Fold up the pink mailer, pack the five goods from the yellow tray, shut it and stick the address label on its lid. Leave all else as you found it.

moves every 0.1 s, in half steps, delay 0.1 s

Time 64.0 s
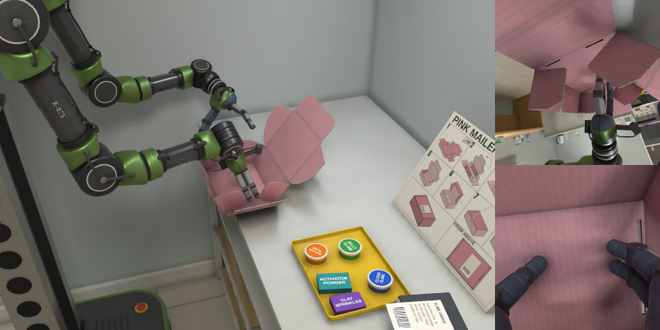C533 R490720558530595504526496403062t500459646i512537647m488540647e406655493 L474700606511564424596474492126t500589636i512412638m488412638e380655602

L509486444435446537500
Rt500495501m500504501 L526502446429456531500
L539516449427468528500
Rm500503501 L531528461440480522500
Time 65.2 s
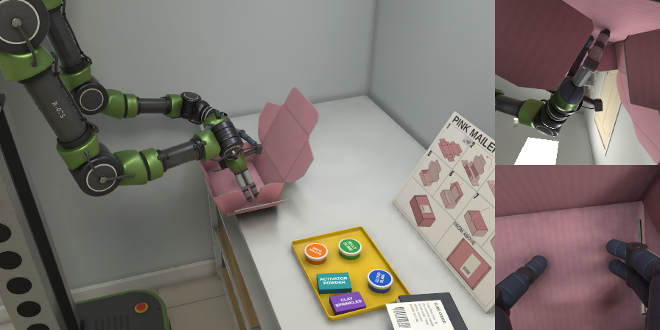C533 R490720558530595504526496403062t500460646i512537647m488540647e406655493 L473702589527519406595510529126t500589636i512412638m488412638e372656595

L469522478514500492500
Rm500499501 L471528482517500487500t500499501
Rt500498501 L478532486517500484500
L485526491513500487500
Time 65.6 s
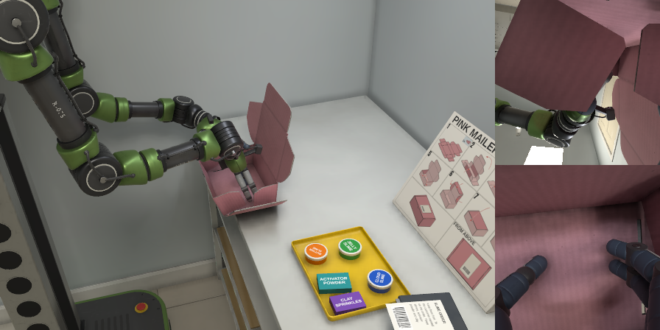C533 R490720558530595504526496403062t500460646i512537647m488540647e406655493 L468706585528525407595503530126t500590636i512412638m488412638e367657592

Rm500498501
L497510498
Rt500499500m500497501
L500504500
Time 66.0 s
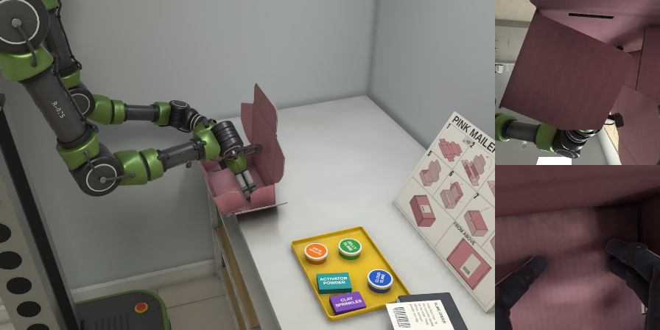C533 R490720558530595504526496403062t500460646i512537647m488540647e406655493 L466708585530528409595496530126t500590637i512412638m488412638e365657591

hold
Rt500500501m500497501 Lt500498501i500506505m500507505
Rt500500501m500496501 Li500521509m500520509
Li500523510m500524510
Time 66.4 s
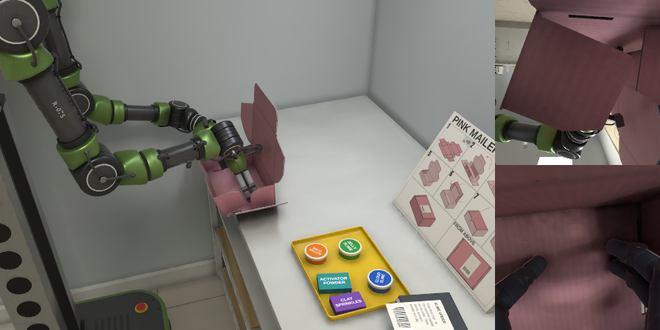C533 R490720558531595503526495403062t500460645i512537647m488540647e406655493 L466708585530528409595496530126t500589637i512415640m488415640e365657591

Rt500501501 Li500522507m500522507
Rm500495501 Li500518504m500517504
Li500514502m500512501
Li500512501m500512501
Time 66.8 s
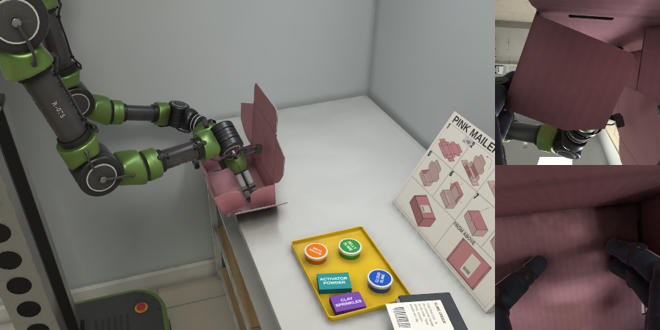C533 R490720558531595504526495403062t500460646i512537647m488540647e406655493 L466708585530528409595496530126t500589637i512444650m488441649e365657591

Rm500494500 Li500509499m500513500
Rt500502500 Li500507499m500513500
Rm500493500 Li500507498m500512499
Li500507498m500509498
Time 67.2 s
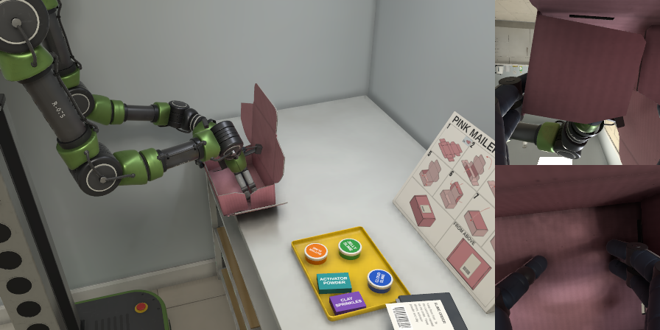C533 R490720558530595504526496403062t500460645i512537647m488540647e406655493 L466708585530528409595496530119t500589637i512453649m488453649e365657591

Lm500506497
Rt500503501m500492500
hold
hold
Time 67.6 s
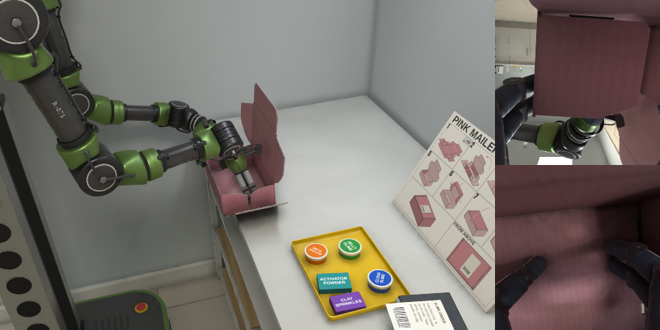C533 R490720558530595504526496403062t500460645i512537647m488540647e406655493 L466708585530528409595496530114t500589637i512458647m488458646e365657591

R498478496t500504501m500491500
R498430496
R499384497m500494500
R500354496t500500499m500503500 Li500501499m500499501
R499360471502500501500t500498499m500506500 Li500502499m500498502
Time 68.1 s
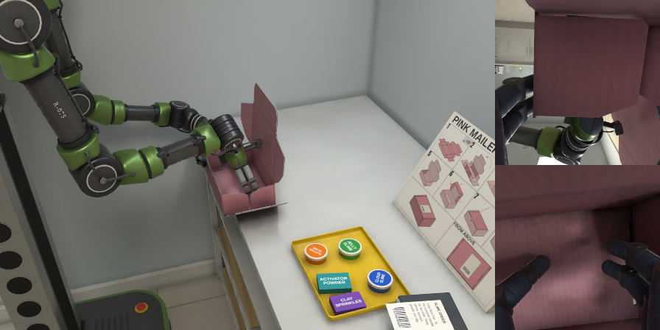C533 R491710558530595503526495404054t500463646i512537647m488532647e406655493 L466708585530528409595495530113t500588637i512458647m488458646e365657591

R503378441506500501500 Li500503498m500498501
R510408403512498503500 Li500504499
R514436375517498503500 Lm500501499
R516456355518498504500 Li500504501
